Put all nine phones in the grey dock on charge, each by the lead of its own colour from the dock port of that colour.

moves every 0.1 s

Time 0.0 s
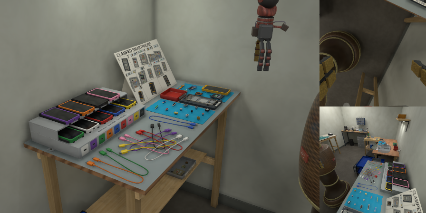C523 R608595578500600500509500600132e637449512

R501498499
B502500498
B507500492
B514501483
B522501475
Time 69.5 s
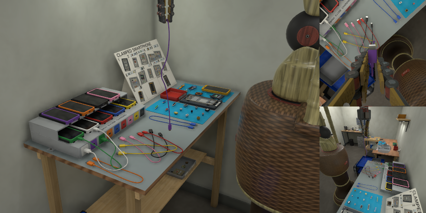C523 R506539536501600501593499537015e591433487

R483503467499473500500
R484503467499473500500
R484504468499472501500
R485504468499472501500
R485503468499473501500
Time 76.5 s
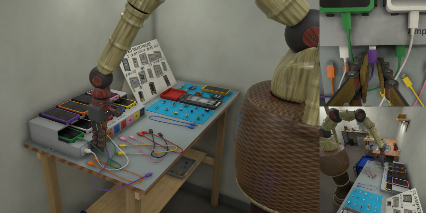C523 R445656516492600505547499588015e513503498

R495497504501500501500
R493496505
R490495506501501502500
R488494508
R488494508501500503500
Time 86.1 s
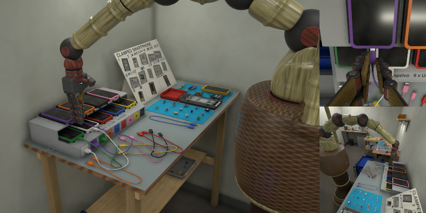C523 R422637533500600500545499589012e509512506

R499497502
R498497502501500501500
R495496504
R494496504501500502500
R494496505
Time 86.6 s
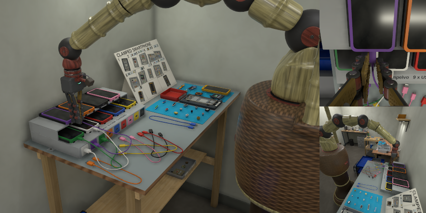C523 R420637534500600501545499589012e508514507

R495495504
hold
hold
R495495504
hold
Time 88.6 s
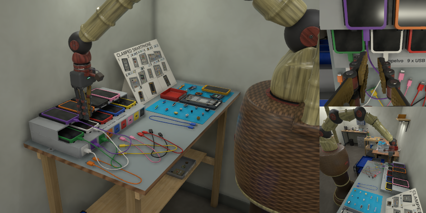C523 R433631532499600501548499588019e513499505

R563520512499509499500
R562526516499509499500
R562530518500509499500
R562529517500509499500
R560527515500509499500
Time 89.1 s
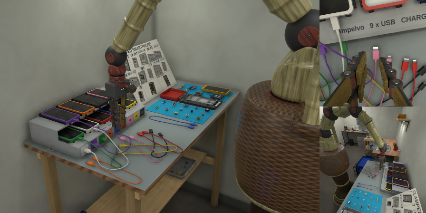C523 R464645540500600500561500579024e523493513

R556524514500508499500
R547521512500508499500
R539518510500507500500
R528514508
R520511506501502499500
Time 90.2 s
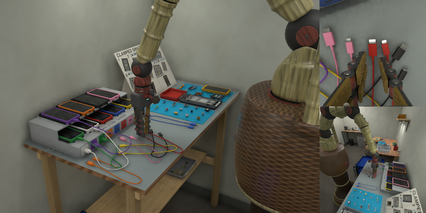C523 R485657546501600501570498572024e528495521

R502506500
R502507499
R500504501
R498502503
R496500506499500501477
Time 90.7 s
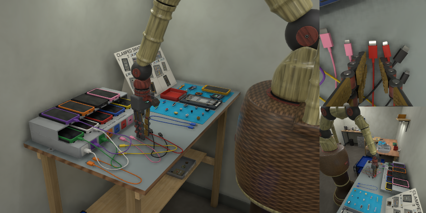C523 R485660546502600501570498572024e527498521

R497500505
R499500504500500500500
R501500501
hold
hold
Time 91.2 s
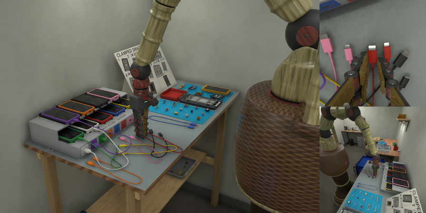C523 R484660547501600500570499572016e527499522

hold
hold
R499490502
R495482506500498500500
R486480515500491500500
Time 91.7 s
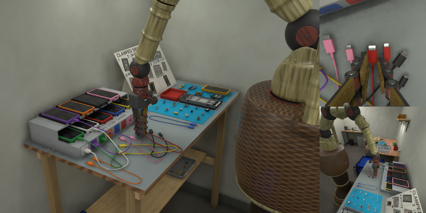C523 R482657548501600500569499572015e528497522

R479487521500484500500
R477494523500482500500
R478497521500484501500
R485500515500490501500
R491501509
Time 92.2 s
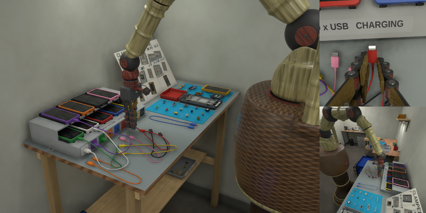C523 R472655558501600500549499587015e526501526

R497501504
hold
hold
hold
R499498501
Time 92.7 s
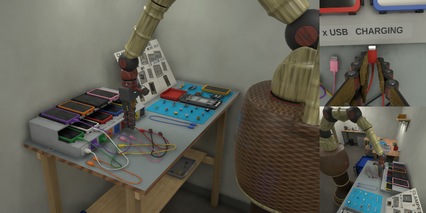C523 R471655559501600500549499587015e525502526

R498499501
R497499502
R497499502
R496497504
R494496505500500501500
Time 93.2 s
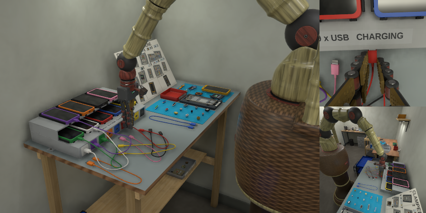C523 R469655560501600500549499587015e524503526

R491495506501500502500
R488495508
R487494508502500503500
R489493508
R488493508502500504500
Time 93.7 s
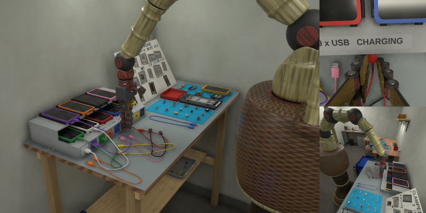C523 R467655561502600500548499587015e523505527

hold
hold
hold
hold
R496495503502500503500
R501498500501500502510
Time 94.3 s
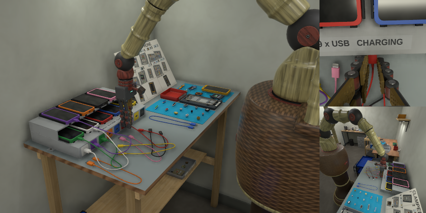C523 R467655561502600500548499588015e523505527

R503498499501500501505
hold
hold
hold
R502497500
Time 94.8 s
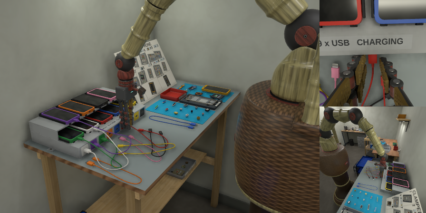C523 R467655561501600501548499588024e524504526

hold
hold
R501497500
R502493500
R504488499500500500497
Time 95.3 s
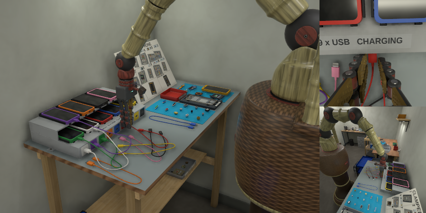C523 R467655561501600501548499588020e524503526

R516487498
R530491496499498500500
R541499496499497500500
R540505496500497500500
R530513497
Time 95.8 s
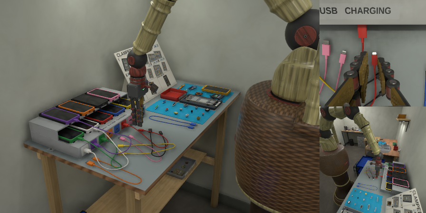C523 R481652559501600500546500589017e530496527

R515517498
R503513496
R497504493
R498498494
hold
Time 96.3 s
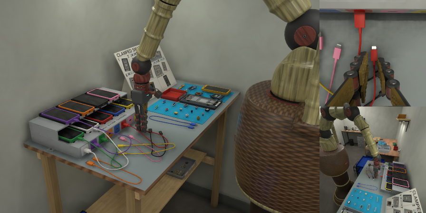C523 R484658557501600500545499589017e529498527

hold
hold
hold
hold
R501497502500501500500
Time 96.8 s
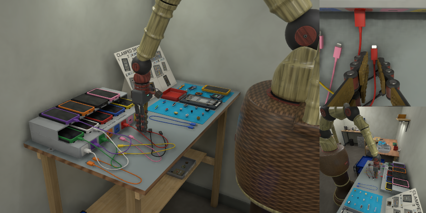C523 R484658557501600500545499589017e529498527

R501495503500502500500
hold
hold
hold
hold
R501503500
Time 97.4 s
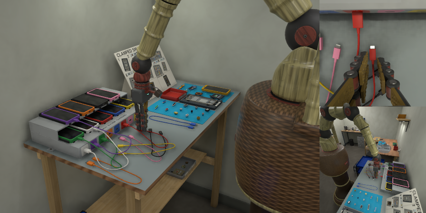C523 R484657558501600500547499588017e530498527

R501507500
R501508500
R501505500500500500483
R501502500
R502501500
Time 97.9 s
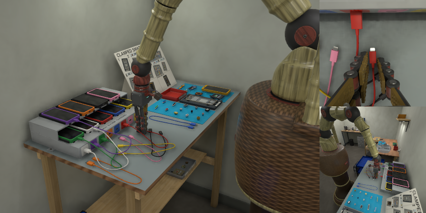C523 R484660558501600500547499588017e529501528

hold
hold
hold
hold
hold
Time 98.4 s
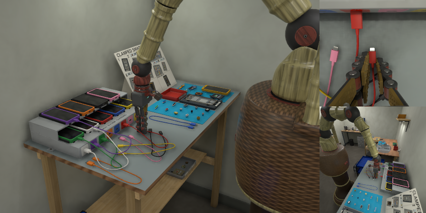C523 R484660558501600500547499589012e529501528

hold
R500487500
R496475498
R481464493500501501500
R467464487
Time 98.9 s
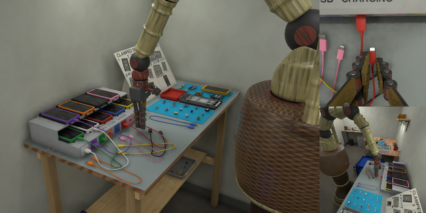C523 R481653557501600500547499588012e530495526

R453470484500501501500
R449481485
R454494493500501501500
R463502503
R477506508
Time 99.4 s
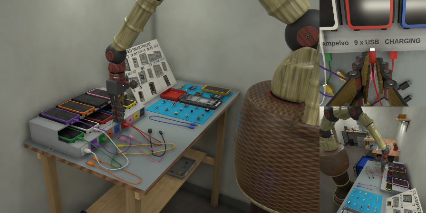C523 R458646552501600501548499587011e522498520

R486505509
R494502505
hold
hold
R502498500
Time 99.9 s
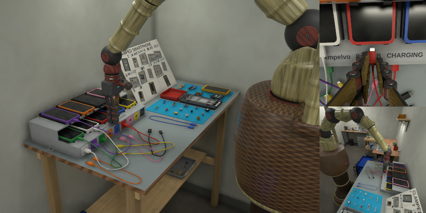C523 R454647554499600501548500587011e520502520

hold
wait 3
R502498501
hold
hold
hold
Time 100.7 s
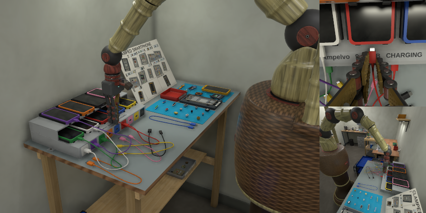C523 R454647555500600501548500587011e520502521

R500499501
R498499501
R497498502
R497498503
R498497502
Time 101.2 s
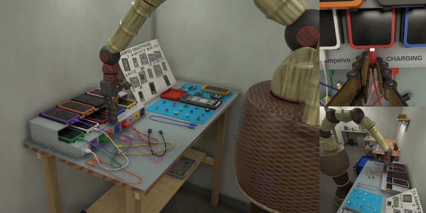C523 R452647556500600501548500587011e520503521

R499497501
R499497502
R497497503501500501500
R495497504
R494496505
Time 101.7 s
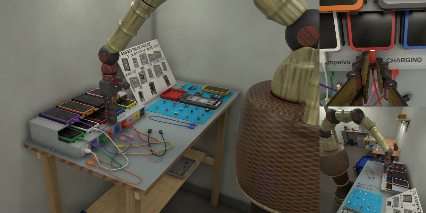C523 R451647556500600501549499587011e519504521

R493496505501500502500
R494495505
R495495504
hold
hold
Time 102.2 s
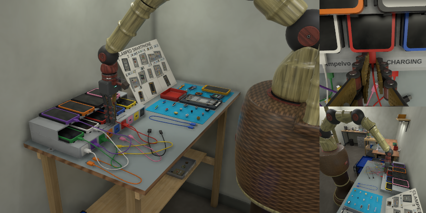C523 R451648556500600501548499588011e519505521

R499497502
R502498500500500501510
R503498500
hold
hold
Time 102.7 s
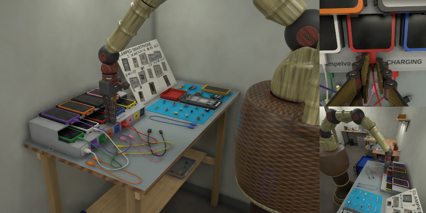C523 R451648556499600501548500588014e519504521

hold
hold
R502497500
R502493499
R504487498
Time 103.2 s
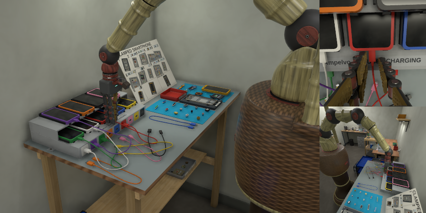C523 R451646556499600501548500588022e520504521

R513481495
R524480492500502500500
R533487492500509500500
R536496495500517499500
R535506499499527499500
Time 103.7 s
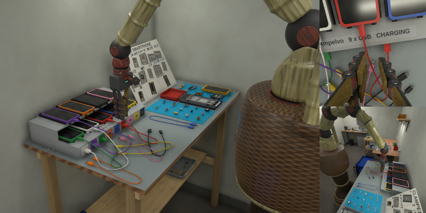C523 R464641553499600501562499579022e526493519

R532511502499534499500
R535515502499538499500
R538515502500539499500
R538515502500539500500
R533512502500538500500
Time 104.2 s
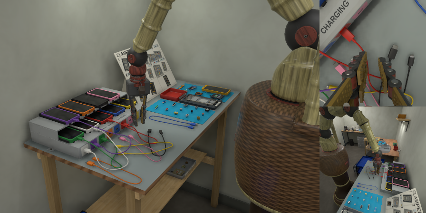C523 R481649554500600501597500524022e530492523

R529513502500531500500
R524513502500523499500
R518514501500512499500
R511513501
R506509500
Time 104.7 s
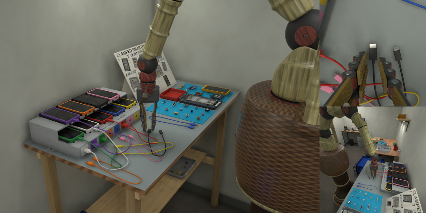C523 R491656555501600500600499496022e532494526

hold
hold
hold
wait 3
R501498499
hold
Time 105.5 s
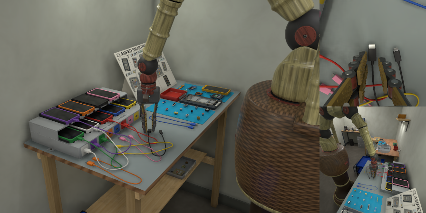C523 R491657555501600500600499496022e532495526

hold
hold
R500503500500501500500
R500507500
R500508500500501500500
R501505500500501501479
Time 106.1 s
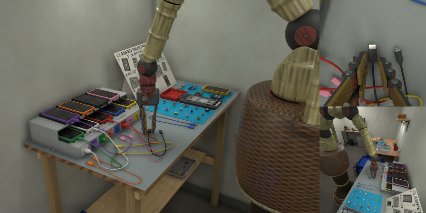C523 R490659554502600500600498495022e531497527

R501502500
R502501500
hold
hold
hold
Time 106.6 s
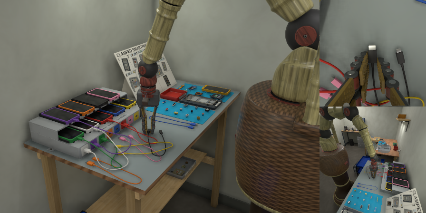C523 R490660554501600500600499495016e531498527

hold
hold
R502487500
R502475501
R501463510500497500500
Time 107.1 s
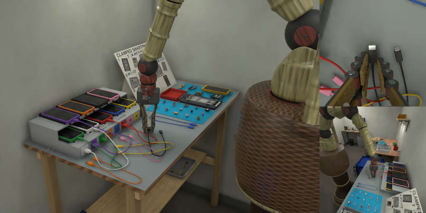C523 R490656555501600500600499495015e532494526

R502464519500492500500
R501474526500480500500
R501488529501469500500
R501497534501463501500
R501498540502462501500
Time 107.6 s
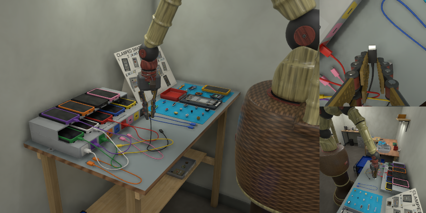C523 R490646567500600501595500533015e537489531

R502498543502461501500
R502498542502461501500
R503500535502462501500
R501502528502465502500
R501511522502478501500
